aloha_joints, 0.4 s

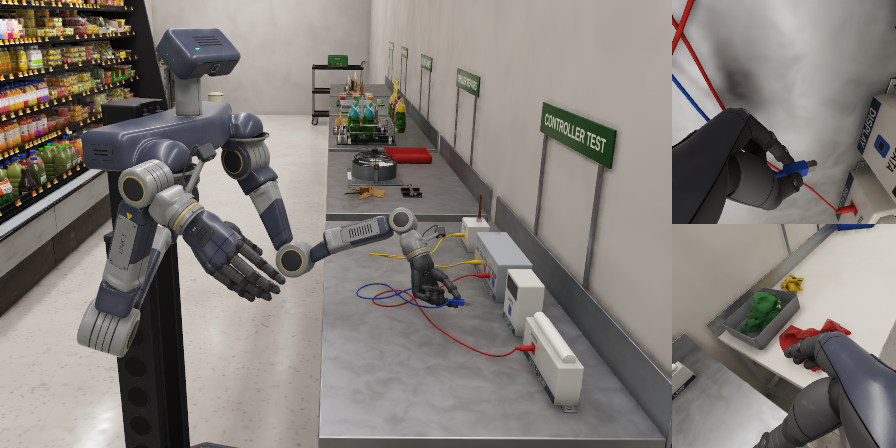R joints 89 56 -24 114 71 -102 64, 382 -446 317, 58 52 -63, 59 -80 -11, 96, tips 15 -12 123, 21 106 124, 4 106 125, -13 107 122, -28 104 102. L joints -17 37 23 74 16 -80 135, 660 79 62, 74 -64 -20, 16 -12 98, 2, tips 19 -34 124, 18 -56 126, 7 -45 63, -10 -43 56, -22 -42 51. Torso joints 569. Base. Camera 743 -1393 706, -24 92 -30, 97 25 1
[-0.300, 0.654, 0.402, 1.297, 0.271, -1.390, 2.364, 0.02, 0.019, -0.034, 0.124, 0.018, -0.056, 0.126, 0.007, -0.045, 0.063, -0.010, -0.043, 0.056, -0.022, -0.042, 0.051, 1.552, 0.985, -0.415, 1.990, 1.231, -1.777, 1.119, 1.00, 0.015, -0.012, 0.123, 0.021, 0.106, 0.124, 0.004, 0.106, 0.125, -0.013, 0.107, 0.122, -0.028, 0.104, 0.102, 0.569, 0.000, 0.000, 0.000]

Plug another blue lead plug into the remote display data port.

[-0.256, 0.785, 0.429, 0.987, 0.266, -1.138, 2.354, 0.00, 0.017, -0.055, 0.117, 0.020, -0.035, 0.117, 0.007, -0.045, 0.063, -0.010, -0.043, 0.056, -0.021, -0.041, 0.051, 1.553, 0.985, -0.415, 1.990, 1.232, -1.778, 1.119, 1.00, 0.015, -0.012, 0.123, 0.021, 0.106, 0.124, 0.004, 0.106, 0.125, -0.013, 0.107, 0.122, -0.028, 0.104, 0.102, 0.569, 0.000, 0.000, 0.000]
